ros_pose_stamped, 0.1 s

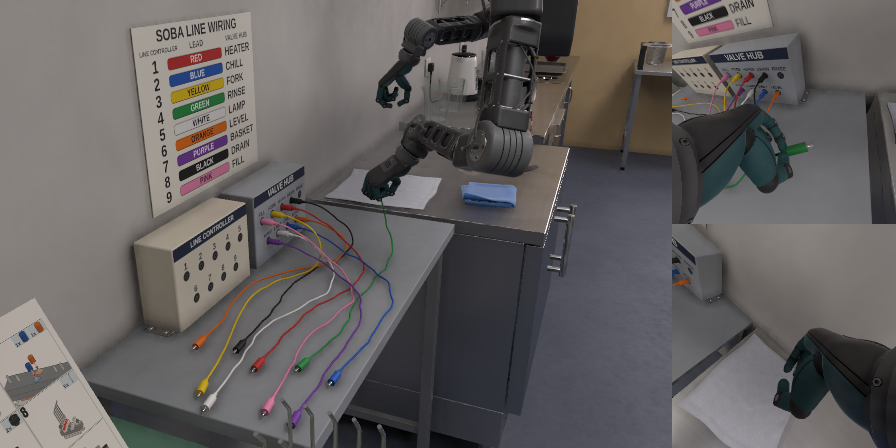R 334 -258 264, -21 1 -98, 98 0 -21, 4, tips 17 33 106, 18 61 108, 6 43 74, -10 40 66. L 325 61 92, 7 -31 -95, -85 -51 10, 0, tips 17 -38 106, 21 -53 108, 7 -45 63, -10 -43 56. Base. Camera 83 1600 672, 21 -90 -39, -97 -23 0
right_pose: {position: {x: 0.3345, y: -0.2578, z: 0.2641}, orientation: {x: -0.703, y: -0.703, z: 0.072, w: 0.077}}
right_gripper: {position: 0.0045}
right_thumb: {thumb_x: 0.0173, thumb_y: 0.0329, thumb_z: 0.1062}
right_index: {index_x: 0.0179, index_y: 0.0614, index_z: 0.1075}
right_middle: {middle_x: 0.0062, middle_y: 0.0433, middle_z: 0.0741}
right_ring: {ring_x: -0.0102, ring_y: 0.0404, ring_z: 0.0662}
left_pose: {position: {x: 0.3250, y: 0.0613, z: 0.0917}, orientation: {x: 0.862, y: -0.481, z: 0.108, w: 0.117}}
left_gripper: {position: 0.0000}
left_thumb: {thumb_x: 0.0174, thumb_y: -0.0376, thumb_z: 0.1058}
left_index: {index_x: 0.0207, index_y: -0.0534, index_z: 0.1079}
left_middle: {middle_x: 0.0068, middle_y: -0.0452, middle_z: 0.0627}
left_ring: {ring_x: -0.0100, ring_y: -0.0434, ring_z: 0.0558}
base: {forward: 0.0000, left: 0.0000, turn_left: 0.000}

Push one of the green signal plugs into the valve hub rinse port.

right_pose: {position: {x: 0.3349, y: -0.2580, z: 0.2645}, orientation: {x: -0.703, y: -0.704, z: 0.072, w: 0.077}}
right_gripper: {position: 0.0047}
right_thumb: {thumb_x: 0.0174, thumb_y: 0.0324, thumb_z: 0.1067}
right_index: {index_x: 0.0174, index_y: 0.0610, index_z: 0.1080}
right_middle: {middle_x: 0.0061, middle_y: 0.0438, middle_z: 0.0742}
right_ring: {ring_x: -0.0098, ring_y: 0.0404, ring_z: 0.0663}
left_pose: {position: {x: 0.3530, y: 0.0813, z: 0.0997}, orientation: {x: 0.915, y: -0.370, z: 0.112, w: 0.112}}
left_thumb: {thumb_x: 0.0194, thumb_y: -0.0495, thumb_z: 0.0989}
left_index: {index_x: 0.0214, index_y: -0.0415, index_z: 0.0999}
left_middle: {middle_x: 0.0068, middle_y: -0.0453, middle_z: 0.0628}
left_ring: {ring_x: -0.0100, ring_y: -0.0435, ring_z: 0.0558}
